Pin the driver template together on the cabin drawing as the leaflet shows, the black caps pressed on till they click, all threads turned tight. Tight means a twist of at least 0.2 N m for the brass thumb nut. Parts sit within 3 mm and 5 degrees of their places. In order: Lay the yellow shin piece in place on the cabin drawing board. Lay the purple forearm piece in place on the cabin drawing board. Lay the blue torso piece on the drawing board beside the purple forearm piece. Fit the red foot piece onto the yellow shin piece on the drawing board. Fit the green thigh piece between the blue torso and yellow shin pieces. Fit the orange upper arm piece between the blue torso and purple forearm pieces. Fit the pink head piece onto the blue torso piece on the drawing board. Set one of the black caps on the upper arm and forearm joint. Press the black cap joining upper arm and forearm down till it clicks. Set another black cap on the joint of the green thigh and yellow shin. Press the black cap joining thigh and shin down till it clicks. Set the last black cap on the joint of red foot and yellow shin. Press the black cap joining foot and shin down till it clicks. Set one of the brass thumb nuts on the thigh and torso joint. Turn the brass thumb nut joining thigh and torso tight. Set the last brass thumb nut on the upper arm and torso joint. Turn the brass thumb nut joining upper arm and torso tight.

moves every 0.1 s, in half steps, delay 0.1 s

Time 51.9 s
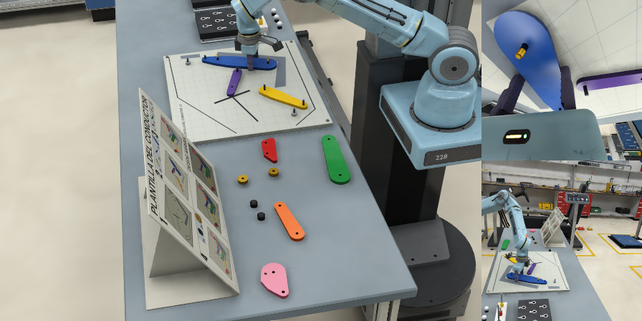C539 R501754677503600500478501403063e534657620

R502464499
R502452489500502500500
R500454470500510500500
R501466442500522500484
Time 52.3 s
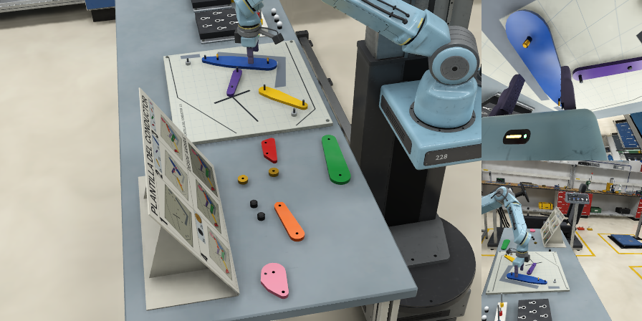C539 R501746675503600500476501403063e536652618

R505480406500534500500
R505492384500540500500
R506498375500544500500e507484390
R507500372500546500500e511490384
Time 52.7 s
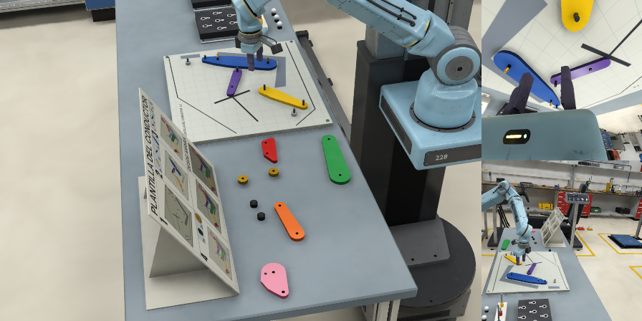C539 R502743654502600500451501413047e538645601

R505500371500546500500e516492388
R507500372500546500500e521494389
R507502370500548500500e527500390
R507502372500546500500e531506392
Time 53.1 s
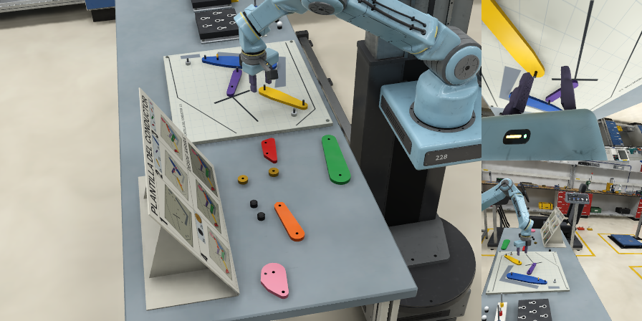C539 R503742626502600500424501435047e542643576

R505500374498546501500e537512392
R505500374498546501500
R506502375500544500500
R507504380500542500500
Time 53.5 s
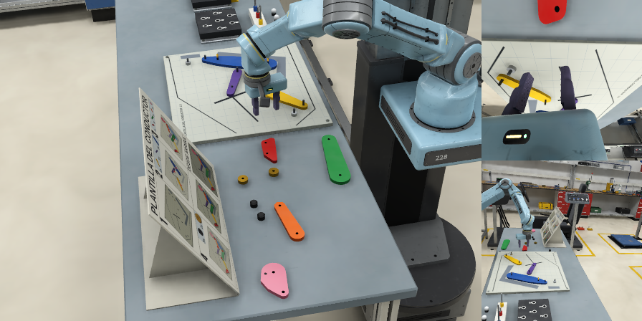C539 R504742599500600500406501466047e550645552

R506510398500538500500
R503516425498528501500
R502520459497514500500
R500518483499506498500
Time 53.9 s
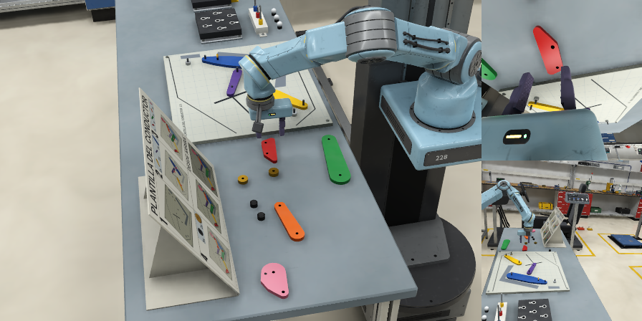C539 R505745579500600501401500489047e559650535

R499510496500502500500
hold
hold
R500500500
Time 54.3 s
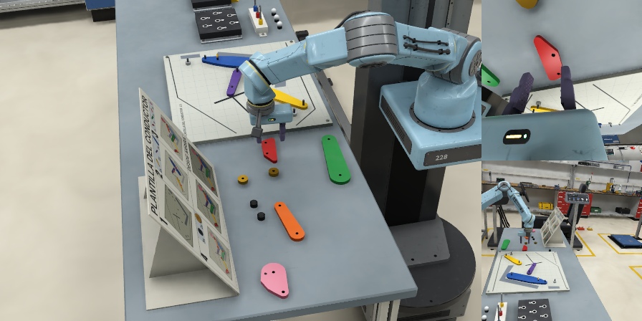C539 R505747578500600500400500491047e559652534

R500506503
R500518510500502500500
R500530517500504500500
R500534517500504500500
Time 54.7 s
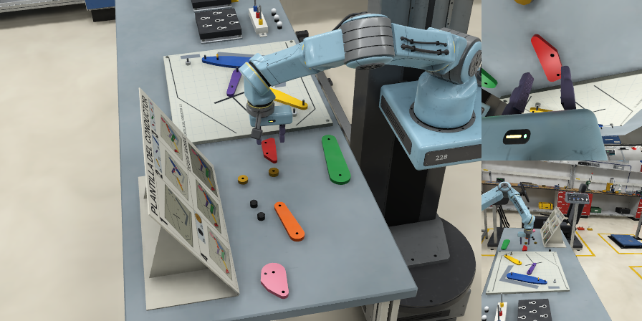C539 R505749579500600500400500492047e558653534

R500532513
R499528506500502500500
R501522502e492520496
R501514502e495514496
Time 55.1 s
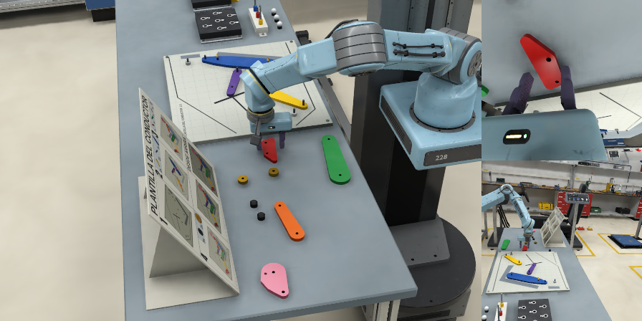C539 R505756581500600500400500494047e554657535

Re497506500
R500500500
R499500498500500500460
R499500498500500500460
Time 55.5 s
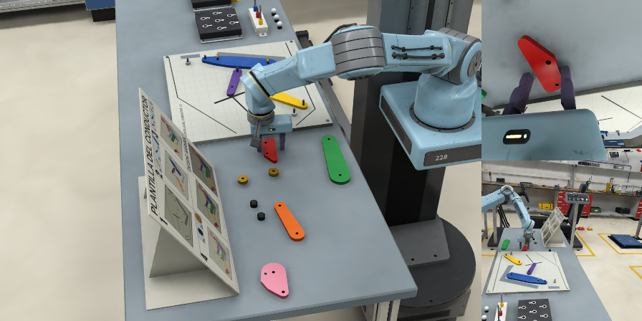C539 R505757582500600500400500494047e554659534

R500500500500500500460
R500500500500500500461
hold
hold
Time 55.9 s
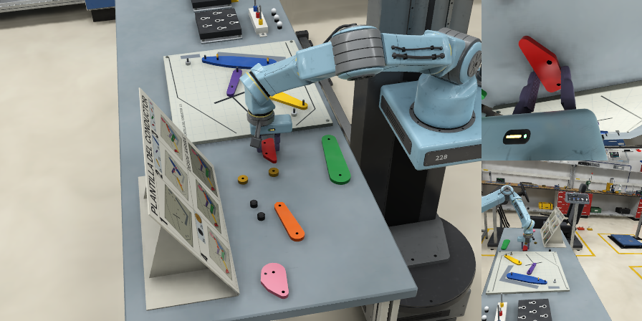C539 R505757582500600500400500494034e554659534

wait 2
R501478502
R504454505500502500500
R515440524500512500500
R529438548500526500500
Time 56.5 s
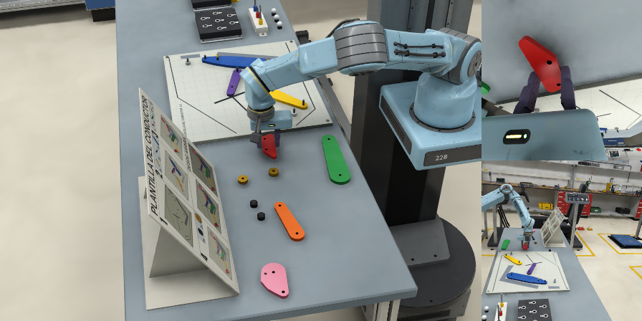C539 R505752582500600500400500495034e556656535

R548456577500540500500
R562478599499552498500
R567494609499558498500e470496540
R566500608500556500500
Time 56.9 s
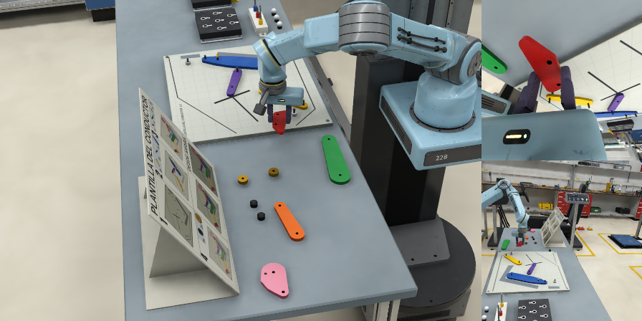C539 R515743597500600500403500523034e556648541

R559506595502550499500
R549510578502542499500
R533516550500528500500
R516518525500514500500
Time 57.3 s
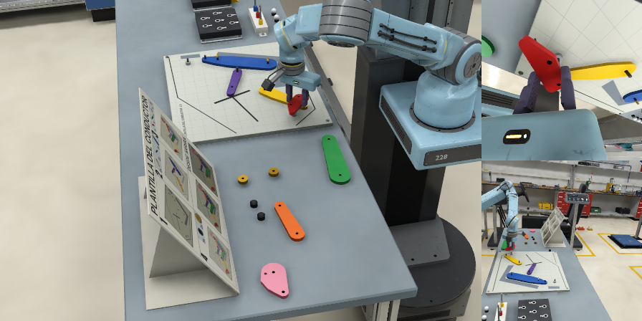C539 R528744618500600500418500558034e548649551

R506512511500506500500
hold
R500500500
hold
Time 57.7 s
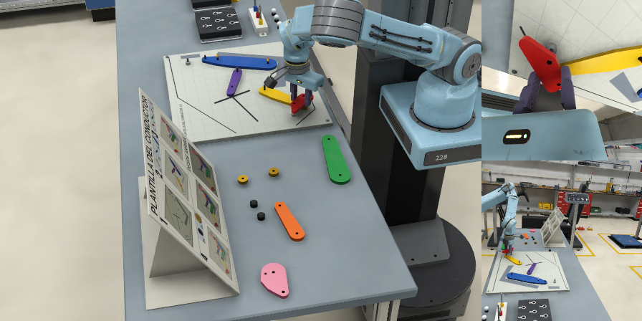C539 R530746622500600500423500564034e545651554

hold
R500502500502500499500
R502504499500500497500
R500506497
R500508500
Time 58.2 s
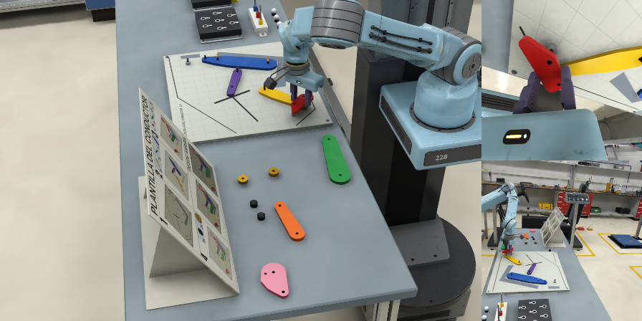C539 R531747621501600500423500563034e545652553

R498508501
R500508500
R499510498
R499510498
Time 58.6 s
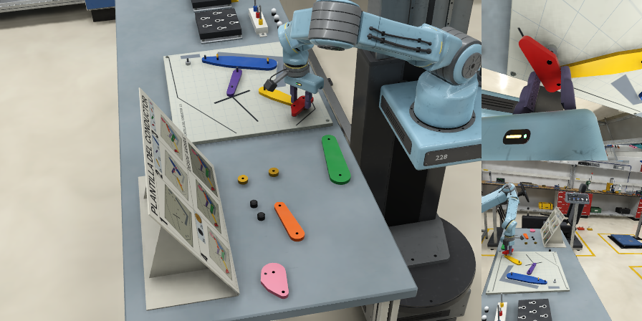C539 R531748621501600500423501563034e544653553

R499512498
R499510498
R499510498500500500500
R499508498
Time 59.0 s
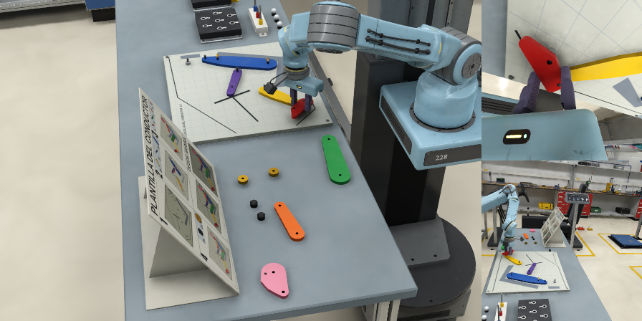C539 R530750621501600500423501563034e543655553

R499506498
hold
hold
R499500498500500500510
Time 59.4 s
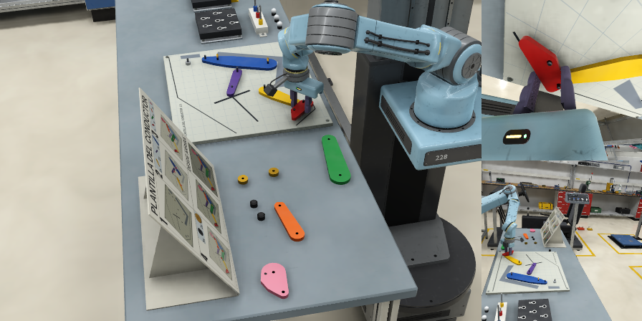C539 R530752621501600501423501563034e543656553

R499500498500500500508
hold
hold
hold
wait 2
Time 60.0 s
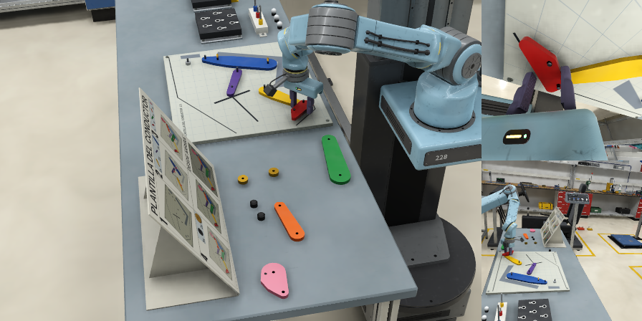C539 R530752621501600501423500563042e543656553

R500496500
R498490501
R498472501
R501458494500498500500
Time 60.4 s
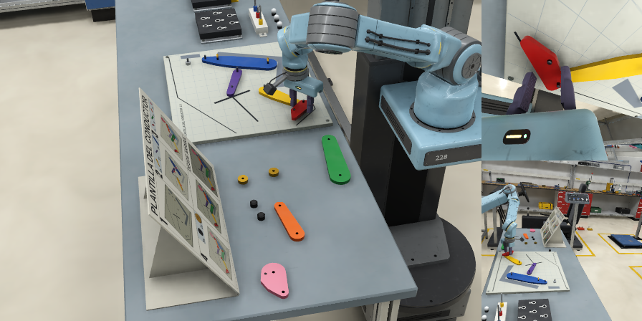C539 R530750621501600501423501563042e543655553

R509460466500488500500
R518472431500476500518
R525484401500464500500
R528492381500458500500e587476417
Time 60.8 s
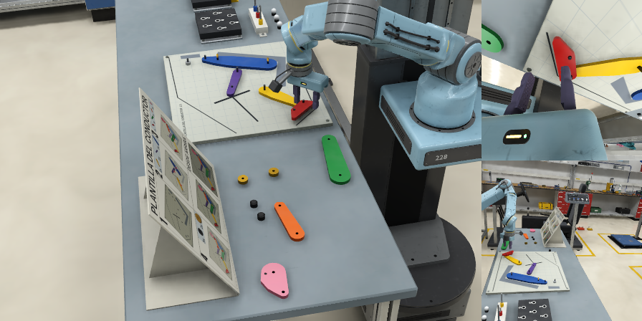C539 R533742611501600501415500553050e552647548

R531498372500456500500e598482414
R532500373500456500500e601482424
R533502370498454501500e605484433
R531502374498456501500
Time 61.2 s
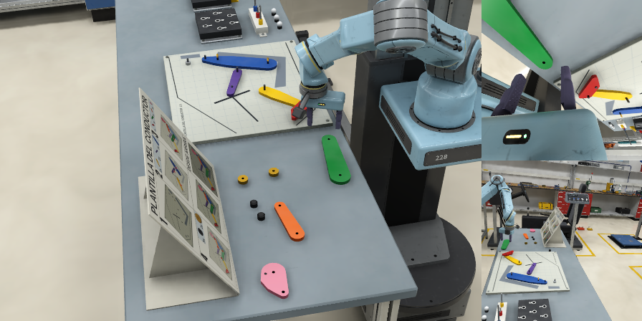C539 R539742584500600501402500522060e573642530

R529508388500460500500
R523514408499468498500
R514520439499480498500
R507522470500490500500
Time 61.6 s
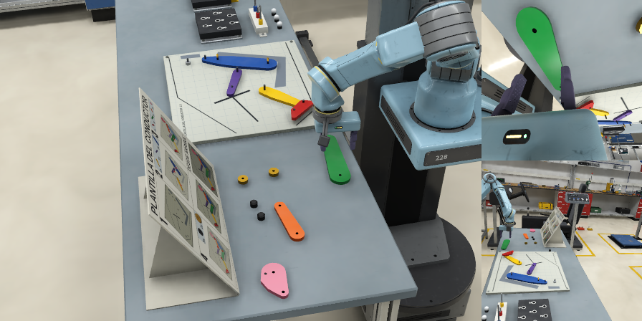C539 R545744562500600500400500495060e591641520

R503516490
R500506497498498501500
hold
hold
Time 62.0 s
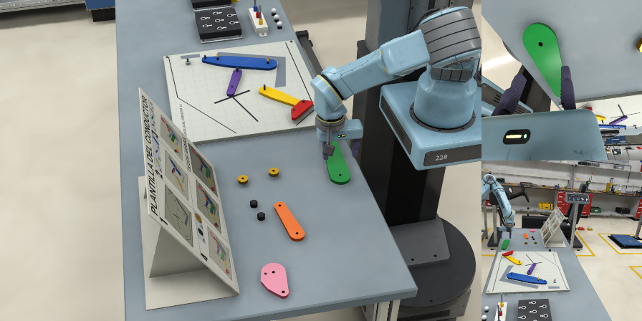C539 R545747559500600500400500492060e593643517

R499512508
R499526518500502500500
R500534520
R499534516499502498500
